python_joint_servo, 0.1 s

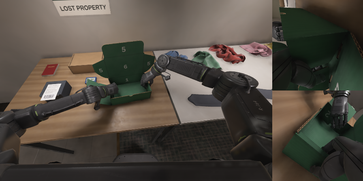R joints 74 30 -88 74 110 -62 -66, 541 -77 35, 1 -5 -100, -16 99 -5, 4, tips 13 30 103, 18 46 106, 4 48 104, -10 49 102, -23 50 91. L joints 46 53 -73 116 21 -43 -16, 524 145 28, 69 24 -68, -23 97 12, 0, tips 13 -32 105, 19 -45 106, 2 -42 105, -11 -40 102, -23 -40 91. Torso joints 692. Base. Head -1 53. Camera 127 0 553, 60 -1 -80, -2 -100 0
right.servo_j([1.288, 0.530, -1.542, 1.283, 1.912, -1.083, -1.146])
right.gripper.move(0.004)
right.move_thumb(0.013, 0.030, 0.103)
right.move_index(0.018, 0.046, 0.106)
right.move_middle(0.004, 0.048, 0.104)
right.move_ring(-0.010, 0.049, 0.102)
right.move_little(-0.023, 0.050, 0.091)
left.servo_j([0.810, 0.920, -1.280, 2.030, 0.373, -0.756, -0.284])
left.gripper.move(0.000)
left.move_thumb(0.013, -0.032, 0.105)
left.move_index(0.019, -0.045, 0.106)
left.move_middle(0.002, -0.042, 0.105)
left.move_ring(-0.011, -0.040, 0.102)
left.move_little(-0.023, -0.040, 0.091)
torso.move(0.692)
base.move(0.000, 0.000, 0.000)
head.move(-0.015, 0.930)

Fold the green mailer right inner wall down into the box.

right.servo_j([1.288, 0.530, -1.543, 1.283, 1.910, -1.081, -1.144])
right.gripper.move(0.000)
right.move_thumb(0.017, 0.057, 0.089)
right.move_index(0.016, 0.026, 0.096)
right.move_middle(0.004, 0.040, 0.101)
right.move_ring(-0.010, 0.045, 0.101)
left.servo_j([0.809, 0.919, -1.280, 2.028, 0.369, -0.755, -0.284])
left.gripper.move(0.001)
left.move_thumb(0.013, -0.031, 0.105)
left.move_index(0.020, -0.047, 0.106)
left.move_middle(0.002, -0.044, 0.105)
left.move_ring(-0.011, -0.042, 0.102)
left.move_little(-0.023, -0.042, 0.091)
